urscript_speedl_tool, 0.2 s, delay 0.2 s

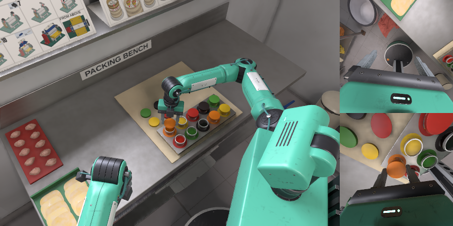R 29 992 701, -2 99 -14, 100 0 -9, 54. L -133 822 277, 0 100 0, 35 0 94, 110. Base. Camera 1083, 2 80 60, 100 -3 0

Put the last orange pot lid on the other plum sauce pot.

speedl(in_tool([0.000, 0.003, 0.014, 0.00, 0.00, 0.00]), a=5) # right
rq_move(148) # right
speedl(in_tool([0.000, 0.000, 0.000, 0.00, 0.00, 0.00]), a=5) # left
rq_move(0) # left
set_base([0.000, 0.000, 0.00])
